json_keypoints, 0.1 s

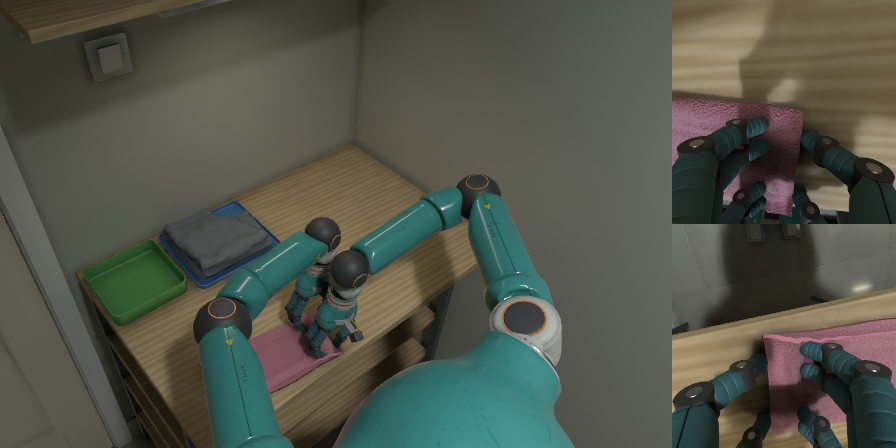R 405 -96 820, 6 13 -99, 7 99 13, 29, tips 0 -24 146, 12 23 146, -12 22 147. L 485 -105 821, -4 15 -99, -8 -99 -15, 29, tips 0 25 146, 12 -22 147, -12 -21 147. Base. Camera -142 356 1820, 57 -47 -67, -61 -79 4
{"right": {"points": [397.2, -111.9, 939.1, 402.8, -120.7, 817.1, 406.3, -71.9, 823.7], "thumb": [0.0, -24.1, 145.6], "index": [11.5, 22.6, 146.4], "middle": [-11.5, 22.3, 146.6]}, "left": {"points": [489.6, -123.5, 939.6, 482.6, -129.3, 817.5, 486.7, -80.8, 824.9], "thumb": [0.0, 24.6, 145.9], "index": [11.5, -22.3, 146.7], "middle": [-11.5, -21.3, 147.0]}, "base": [0.0, 0.0, 0.000]}

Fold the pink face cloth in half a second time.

{"right": {"points": [397.5, -109.8, 937.0, 403.1, -113.4, 815.4, 406.0, -72.7, 821.4], "thumb": [0.0, -19.1, 145.6], "index": [11.5, 17.6, 146.4], "middle": [-11.5, 17.3, 146.6]}, "left": {"points": [490.8, -120.9, 937.3, 483.6, -119.8, 815.9, 487.0, -81.1, 822.5], "thumb": [0.0, 18.6, 146.0], "index": [11.5, -17.3, 146.7], "middle": [-11.5, -15.3, 147.0]}, "base": [-0.1, 0.0, 0.000]}
